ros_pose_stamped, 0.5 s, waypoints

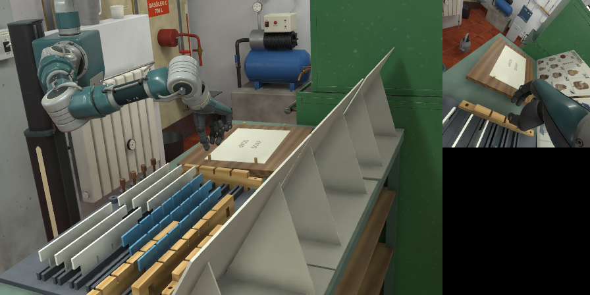R 545 -434 126, 0 3 -100, 45 89 2, 22, tips 15 29 125, 24 65 125, 6 65 125, -10 40 66, -22 39 59. Base. Camera 723 -1660 551, -12 93 -34, 99 10 -7
pose: {position: {x: 0.5452, y: -0.4343, z: 0.1263}, orientation: {x: -0.229, y: -0.973, z: -0.013, w: 0.001}}
gripper: {position: 0.0215}
thumb: {thumb_x: 0.0152, thumb_y: 0.0285, thumb_z: 0.1247}
index: {index_x: 0.0237, index_y: 0.0647, index_z: 0.1251}
middle: {middle_x: 0.0062, middle_y: 0.0653, middle_z: 0.1249}
ring: {ring_x: -0.0100, ring_y: 0.0402, ring_z: 0.0658}
little: {little_x: -0.0216, little_y: 0.0394, little_z: 0.0592}
base: {forward: 0.0000, left: 0.0000, turn_left: 0.000}

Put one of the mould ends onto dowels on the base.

pose: {position: {x: 0.5526, y: -0.4517, z: 0.0734}, orientation: {x: -0.176, y: -0.984, z: -0.001, w: 0.005}}
gripper: {position: 0.0217}
thumb: {thumb_x: 0.0153, thumb_y: 0.0282, thumb_z: 0.1242}
index: {index_x: 0.0237, index_y: 0.0649, index_z: 0.1255}
middle: {middle_x: 0.0062, middle_y: 0.0656, middle_z: 0.1253}
ring: {ring_x: -0.0100, ring_y: 0.0405, ring_z: 0.0657}
little: {little_x: -0.0214, little_y: 0.0394, little_z: 0.0592}
